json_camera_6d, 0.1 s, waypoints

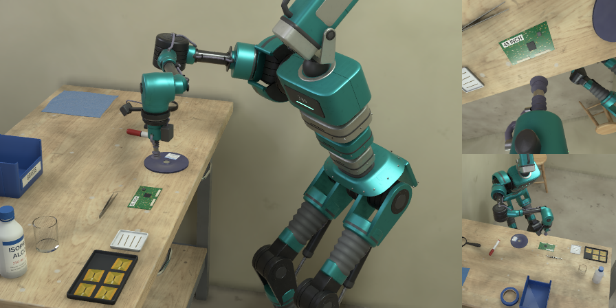R -186 8 1653, -4 90 44, 31 -41 86, 40. Camera 852, 4 -90 -44
{"arm": {"position": [-0.186, 0.008, 1.653], "rotation": [-0.950, -0.172, 0.262, 0.310, -0.409, 0.858], "gripper": 0.040}}

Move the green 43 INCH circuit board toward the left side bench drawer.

{"done": true}
